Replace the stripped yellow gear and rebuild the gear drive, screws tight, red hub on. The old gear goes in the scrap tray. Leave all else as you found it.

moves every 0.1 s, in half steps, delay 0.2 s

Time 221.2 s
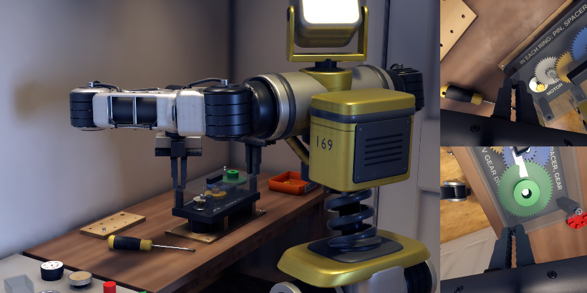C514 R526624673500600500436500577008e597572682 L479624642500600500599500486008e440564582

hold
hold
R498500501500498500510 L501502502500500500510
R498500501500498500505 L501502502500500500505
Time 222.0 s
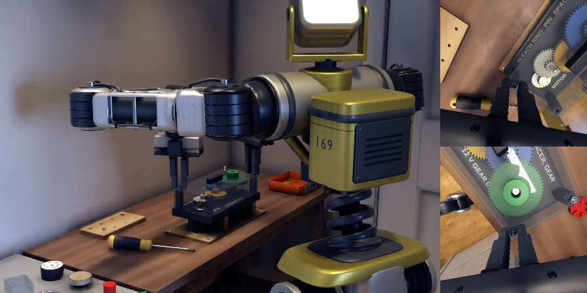C514 R525624673500600500440500580013e597572681 L479624642500600500598500481012e440564582

R500500500500406500500 L498500501500404500500
R500500500500386500500 L500500500500386500500
R500500500500382500500 L500500500500382500500
R500500500500382500500 L500500500500382500500
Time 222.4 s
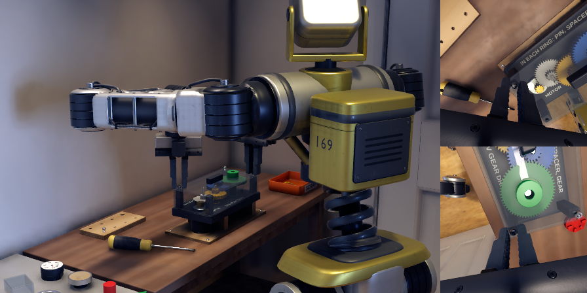C514 R525624673500600500410500543013e597571682 L479624642500600500596500529013e440565582

R500500500500382500500 L500500500500382500500e500502500
R500500500500382500500 L500500500500382500500
R500500500500382500500 L500500500500382500500
R500500500500382500500 L500500500500382500500
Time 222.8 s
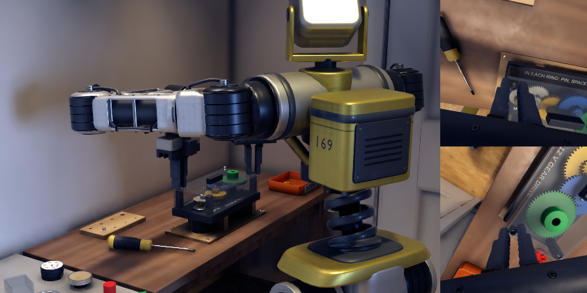C514 R525624673500600500410500456013e597570682 L479624642500600500537500593013e440566581

R500500500500382500500 L500500500500382500500
R500500500500382500500e499488502 L500500500500382500500e503498503
R500500500500382500500 L500500500500382500500
R500498500500384500500 L500500500500382500500
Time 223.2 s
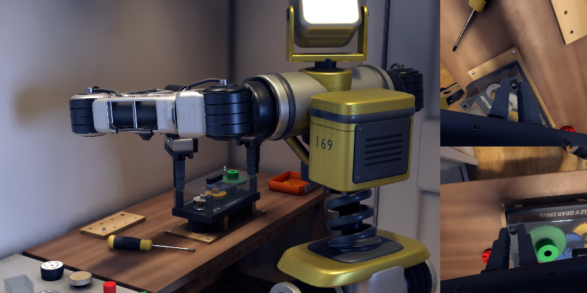C514 R525624673500600500479500402013e597568682 L479624642500600500451500587013e440567581

R500500500500384500500 L500500500500382500500
R500500500500382500500 L500500500500382500500
R500500500500382500500 L500500500500382500500
R500500500500382500500 L501500502500382500500
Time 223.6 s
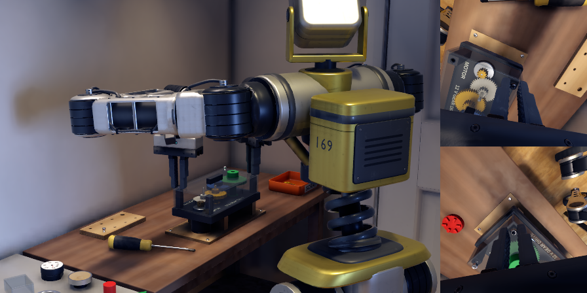C514 R525624673500600500562500422013e597567682 L479624642500600500401500516013e440568581

R500500500500382500500 L500500500500382500500
R500500500500382500500 L502502499498382501500
R500500500500382500500 L500500500500382500500e500500500
R500500500499382498500 L500500500500384500500
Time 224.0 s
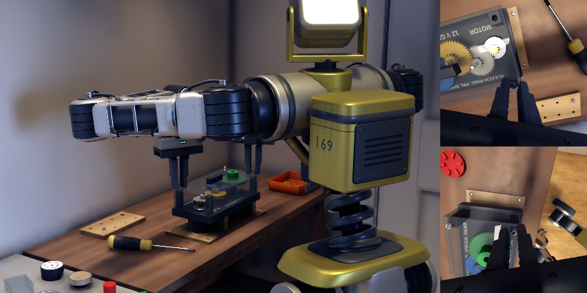C514 R525624673500600500600500500013e597566682 L479624642500600500426500432013e441570581

R500500500499382498500 L500500500500382500500
R500500500500382500500e498488501 L500500500500382500500
R501500502501390502487 L500500500500390500487
R500500500500432500500 L500500500500432500500
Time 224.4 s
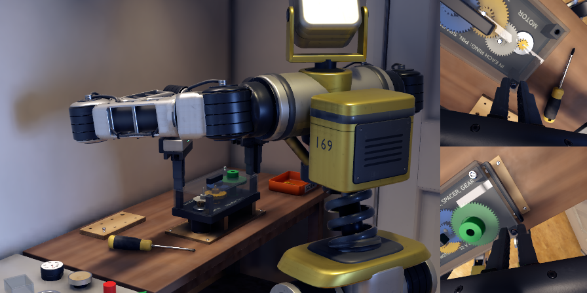C514 R525624673500600500562500578013e597564682 L479624642500600500507500400013e441571581

hold
R500502500500496500500 L500500500500496500500
R500502500500508500500 L500500500500508500500
R500502500500550500500 L500500500500550500500
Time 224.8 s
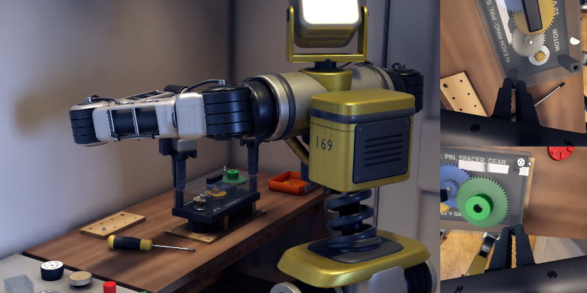C514 R525624673500600500525500597007e597564682 L479624642500600501546500411008e441572581

R500502500500594500500 L500500500500594500500
R500502500500614500500 L500500500500614500500
R500502500500618500500 L500500500500618500500
R500502500500618500500 L502500499500618500500
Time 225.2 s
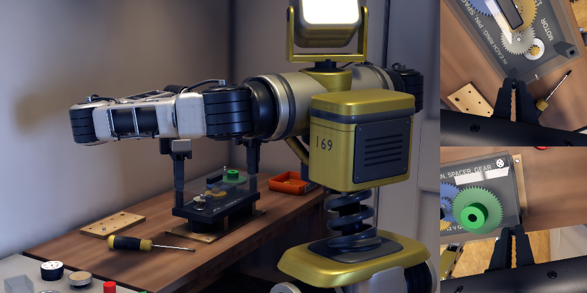C514 R525624673500600500567500574007e597565682 L479624642500600500500500400008e441571581

R500502500500618500500 L502500499500618500500e498486501
R500502500500618500500 L502500499500618500500
R500502500500618500500 L499500498500618500500
R498502501500618500500 L499500498500618500500
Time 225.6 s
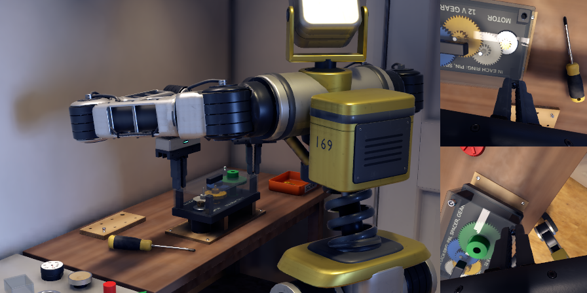C514 R526624673500600500600500494007e597566682 L479624642500600500422500437008e441569581

R498502501500618500500e500502500 L499500498500618500500
R498502501500618500500 L499500498500618500500
R498502501500618500500 L499500498500618500500
R498502501500618500500 L499500498498618501500
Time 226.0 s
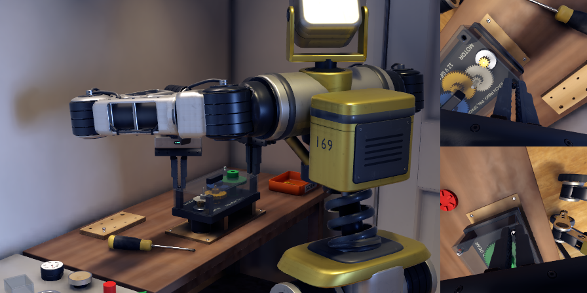C514 R526624673500600500558500418007e597567682 L479624642500600500402500522008e441568581

R498502501500618500500 L499500498498618501500
R498502501500618500500 L499500498500618500500
R498502501502618499500 L498500499500618500500e501488502
R498502501502618499500 L498500499500618500500
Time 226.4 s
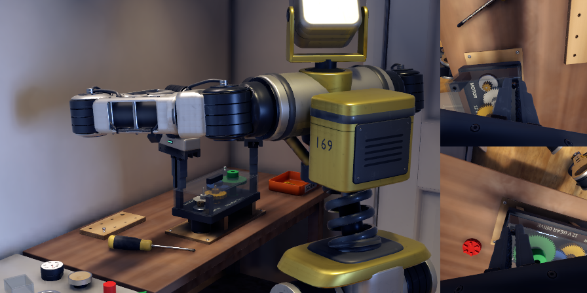C514 R526624673500600500472500404007e597569682 L480624642500600500456500590008e440567582

R498502501500618500500 L498500499500618500500
R499502502500618500500e500502500 L498502501500618500500
R499502502500618500500 L498502501500618500500
R499502502500618500500 L498502501500618500500
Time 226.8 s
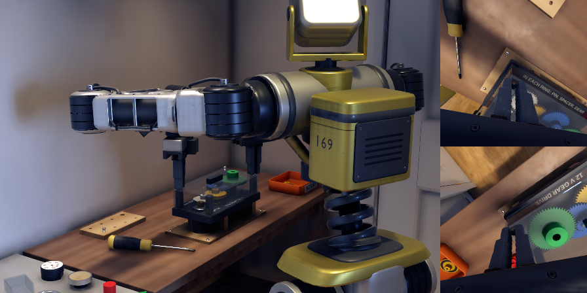C514 R526624673500600499408500462007e597570682 L480624642500600500543500590008e440565582

R499502502502618499500 L498502501500618500500
R499502502502618499500 L498502501500618500500
R498502501500610500500 L498502501500610500500
R499502502500570500500 L500502500500568500500
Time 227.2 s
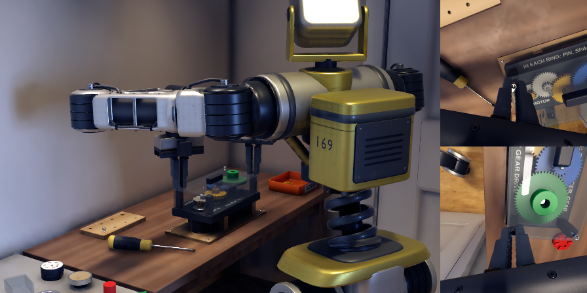C514 R526624673500600500412500548007e597571682 L479624642500600500597500523008e440565582

L500502500500524500500
hold
hold
R500500500500500500500
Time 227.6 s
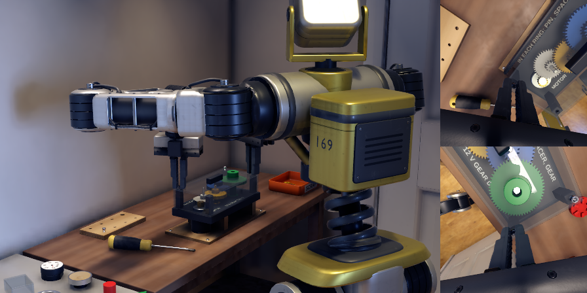C514 R525624673500600500439500580007e597572681 L479624642500600500598500481008e440565582

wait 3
R500500500500500500510 L500502500500500500510
R500500500500500500506 L500502500500500500505
hold
hold
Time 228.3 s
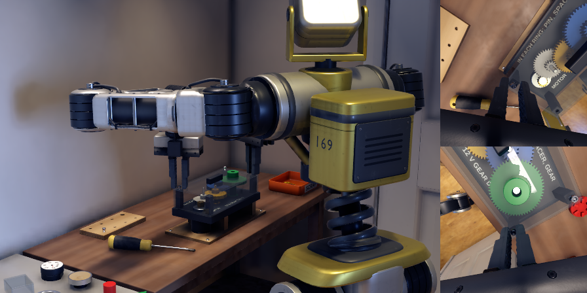C514 R525624673500600500440500580013e597572681 L479624642500600500598500481013e440565582

R500500500500496500500 L500502500500496500500
R498500501500460500500 L500502500500460500500
R499502502500412500500 L500502500500412500500
R501502502500388500500 L499500502500388500500
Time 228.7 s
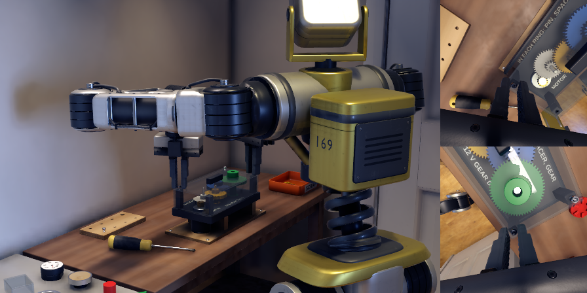C514 R525624673500600500430500572013e597572681 L479624642500600500600500493013e440565582

R500500500500384500500 L499500502500382500500
R500500500500382500500 L501500502500382500500
R500500500500382500500 L500500500500382500500
R500500500500382500500 L500500500501382502500
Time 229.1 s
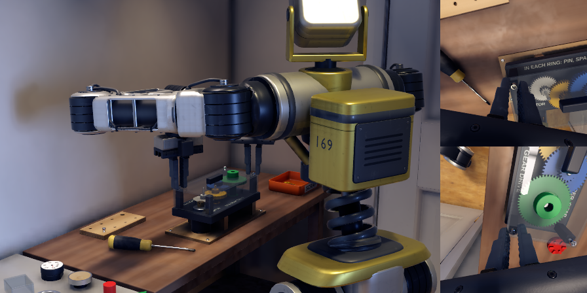C514 R525624673500600500400500493013e597571682 L479624642500600500569500572013e440566582

R500498500500382500500 L500500500501382502500
R500498500500382500500 L500500500500382500500e500500500
R500500500500382500500 L500500500500382500500
R500502500498382501500 L500500500500382500500
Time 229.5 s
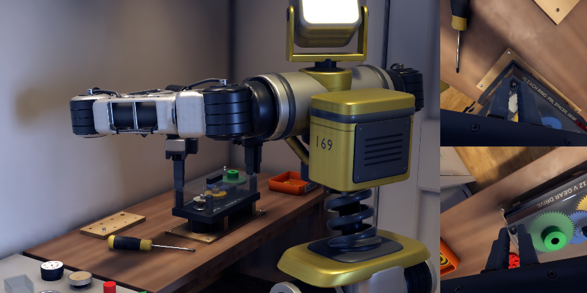C514 R525624673500600500443500417013e597569682 L479624642500600499487500599013e441567582

R500500500498382501500 L500500500502382499500
R500500500500382500500 L498500501500382500500
R500500500500382500500 L500500500500382500500
R500500500500382500500e502490501 L502502499500382500500
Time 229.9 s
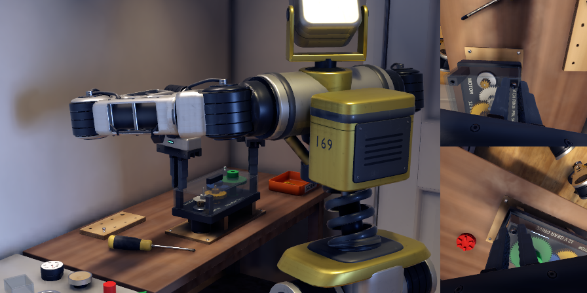C514 R525624673500600500529500404013e597568682 L479624642500600500414500551013e441569581

R500500500500382500500 L500500500500382500500
R500500500500382500500 L500500500500382500500e500500500
R498500501500382500500 L500500500500382500500
R500500500500382500500 L500500500500382500500
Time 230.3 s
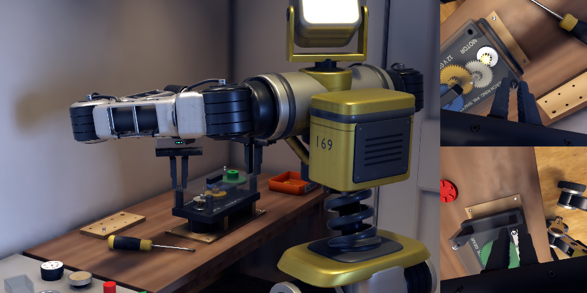C514 R525624673500600500593500463013e597566682 L479624642500600500406500465013e441570581

R500500500500384500500 L500500500500382500500
R500500500500384500500 L500500500500382500500
R500500500500382500500 L500500500500382500500
R500500500500382500500 L500500500500382500500
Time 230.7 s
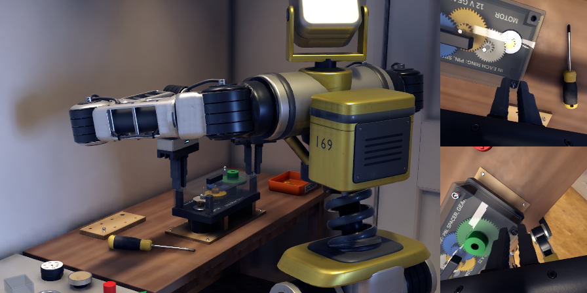C514 R525624673500600500587500549013e597566682 L479624642500600500469500405013e441572581

R500500500500386500500 L500500500500386500487
R500500500500422500500 L500500500500424500500
R500500500500468500500 L500500500500470500500
hold
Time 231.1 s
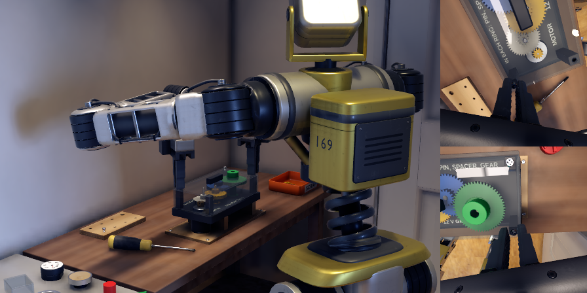C514 R525624673500600500528500596013e597565682 L479624642500600501544500410008e441574581

L500500500500504500500
L500502500500540500500
L500502500500588500500e499486502
L500502500500612500500
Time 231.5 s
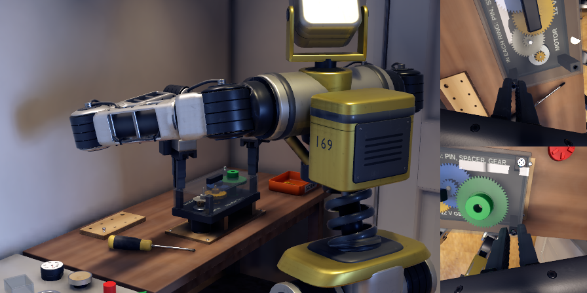C514 R525624673500600500525500597013e597565682 L479624642500600501535501406008e441574581

L500502500500616500500
L500502500500618500500
L500502500498618501500
L500502500500618500500
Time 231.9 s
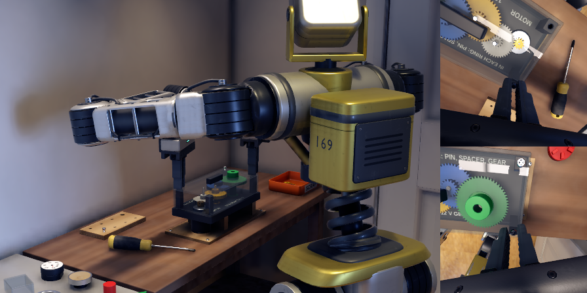C514 R525624673500600500525500597013e597565682 L479624642501600500451501413008e441571581

L500500500500618500500
L499500498500618500500
L499502498500618500500
L499502498500618500500
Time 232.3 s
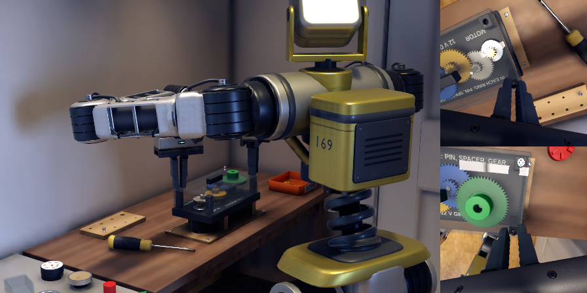C514 R525624673500600500525500597013e597565682 L479624642500600500401500484008e441570581

L499502498500618500500
L499502498500618500500e498488499
L499502498500618500500
L499502498500618500500
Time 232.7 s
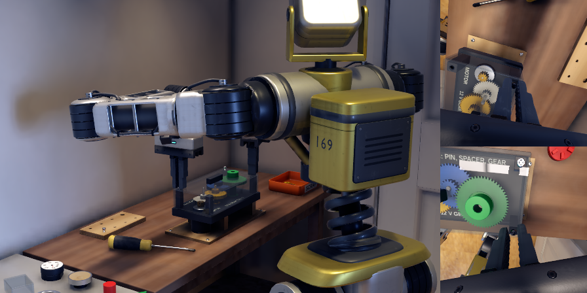C514 R525624673500600500525500597013e597565682 L479624642500600500426500567008e441568581

L498502499500616500500
L498502499501616502500
L498502501501618502500
L498502501500618500500
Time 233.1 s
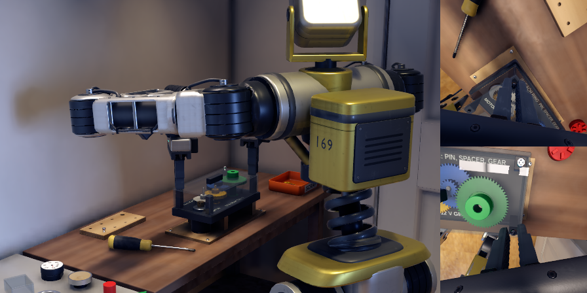C514 R525624673500600500525500597013e597565682 L480624642500600500506500600008e440567581

L498502501500618500500
L498502501500618500500
L498502501500618500500
L500502500500620500500e501490502
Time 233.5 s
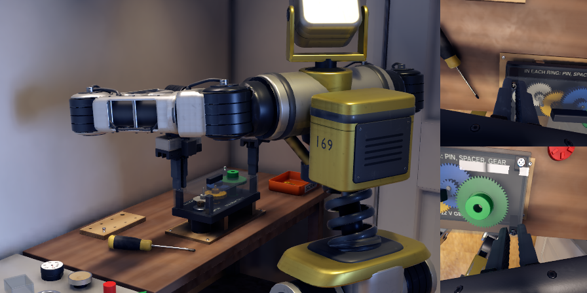C514 R525624673500600500525500597013e597565682 L479624642500600500582500558008e440566581

L500502500500616500500
L500502500500578500500
L500502500500532500500
hold
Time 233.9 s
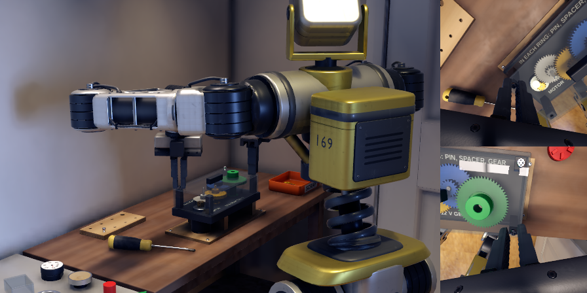C514 R525624673500600500525500597013e597565682 L479624642500600500599500485008e440565582

hold
L500502500500500500510
L500502500500500500508
hold
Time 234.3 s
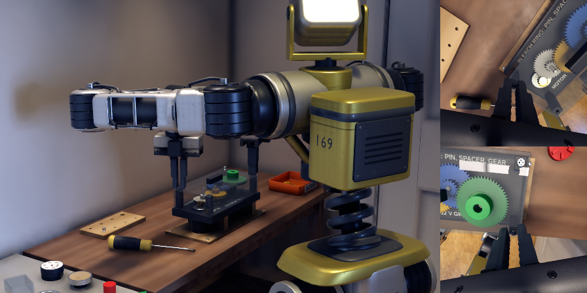C514 R525624673500600500525500597013e597565682 L479624642500600500598500481016e440565582

hold
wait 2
L498486499
L491472498500494500500
L481472499502466499500
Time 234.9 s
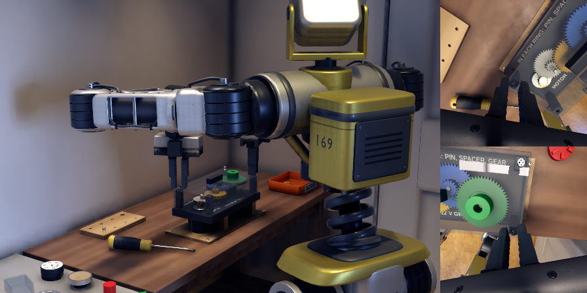C514 R525624673500600500525500597013e597565682 L479624642500600500598500481015e440564581

L470484496500434500503
L454494491500412500500
L446502492500400500500
L444508490500396500500
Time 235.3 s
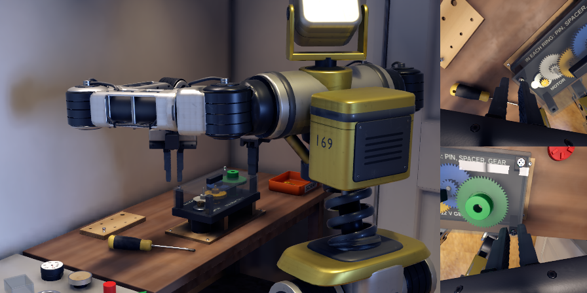C514 R525624673500600500525500597013e597565682 L474619641500600500599500515018e438563577

L446514490500396500500
L446520490500396500500e490500472
Re498494501 L446526490500396500500
L446526490500394500500
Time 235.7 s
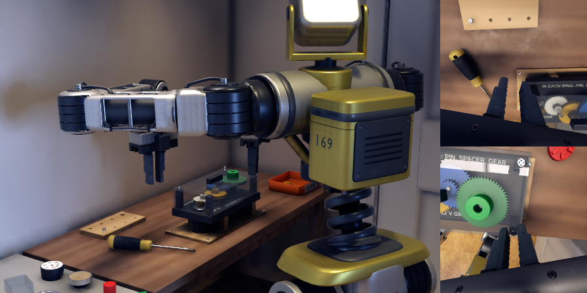C514 R525624673500600500525500597013e597565682 L462622639500600500559500581018e436564571

L446528490500394500500
L444530490500394500500
L444530490500394500500
L446530490500396500500
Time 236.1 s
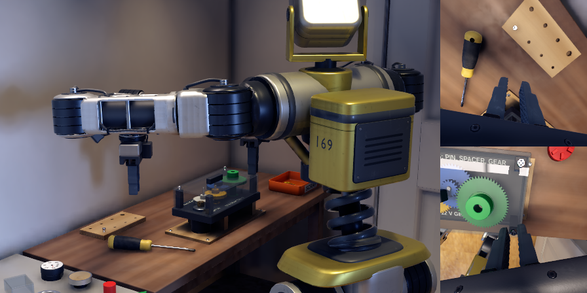C514 R525624673500600500525500597013e597564682 L449628637500600500482500598018e435566566

L448528491501398502500
L454530491499410502500
L465532495500430500500
L481534497500462500500
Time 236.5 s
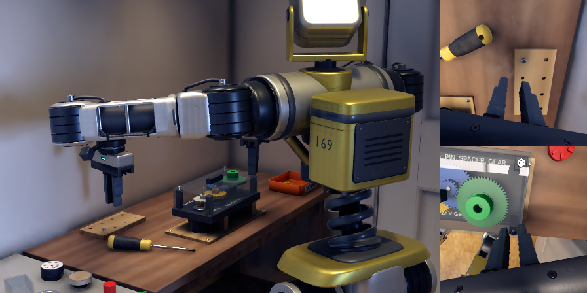C514 R525624673500600500525500597013e597564682 L438634635500600500418500557018e435569564

L491532498
L500522500
hold
L500500500
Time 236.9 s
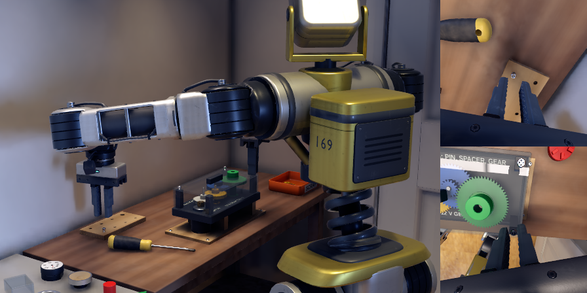C514 R525624673500600500525500597013e597564682 L434641634500600499406500535018e435572564

hold
L500502500
L499512498
L501526498
L502532499
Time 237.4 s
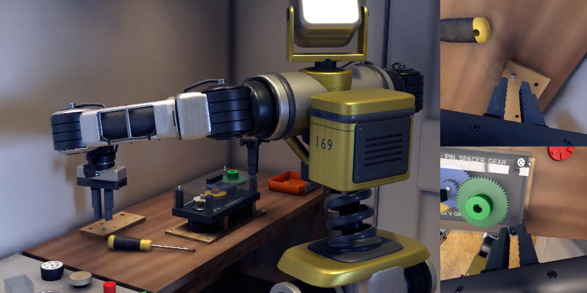C514 R525624673500600500525500597013e597564682 L434642634500600500407500536018e435572564

L500530500
L500518500
hold
hold
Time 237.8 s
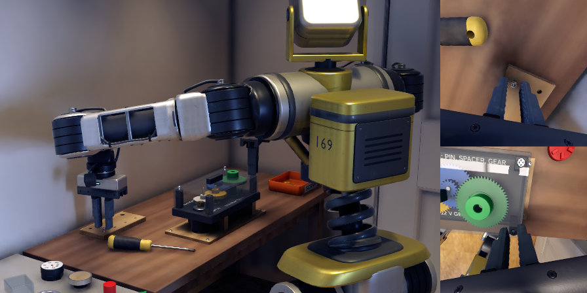C514 R525624673500600500525500597013e597564682 L434649634500600499407500536018e436575565

L500500500500500500481
hold
hold
hold
